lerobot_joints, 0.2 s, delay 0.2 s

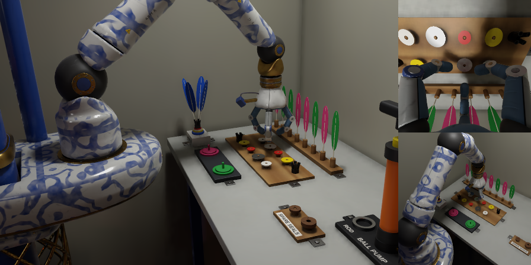R joints 2 43 7 94 -7 43 -44, 561 26 50, 0 0 -100, 61 80 -1, 42, tips 0 -33 138, 24 14 132, -23 13 131. Torso joints 533. Base. Camera -19 -911 475, 34 88 -35, 92 -38 -6
{"j1.pos": 1.8, "j2.pos": 43.2, "j3.pos": 6.7, "j4.pos": 94.1, "j5.pos": -7.1, "j6.pos": 43.3, "j7.pos": -44.4, "grip.pos": 30, "thumb_x.pos": 0.0, "thumb_y.pos": -33.1, "thumb_z.pos": 137.6, "index_x.pos": 24.1, "index_y.pos": 14.1, "index_z.pos": 131.6, "middle_x.pos": -23.1, "middle_y.pos": 13.2, "middle_z.pos": 131.4, "t1.pos": 532.8, "forward.pos": 0.0, "left.pos": 0.0, "turn_left.pos": 0.0}

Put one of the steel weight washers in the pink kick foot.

{"j1.pos": 1.7, "j2.pos": 43.5, "j3.pos": 6.7, "j4.pos": 94.1, "j5.pos": -7.1, "j6.pos": 43.1, "j7.pos": -44.4, "grip.pos": 31, "thumb_x.pos": 0.0, "thumb_y.pos": -30.2, "thumb_z.pos": 133.3, "index_x.pos": 25.8, "index_y.pos": 15.0, "index_z.pos": 133.0, "middle_x.pos": -25.7, "middle_y.pos": 14.7, "middle_z.pos": 132.9, "t1.pos": 532.8, "forward.pos": -0.1, "left.pos": 0.0, "turn_left.pos": 0.0}
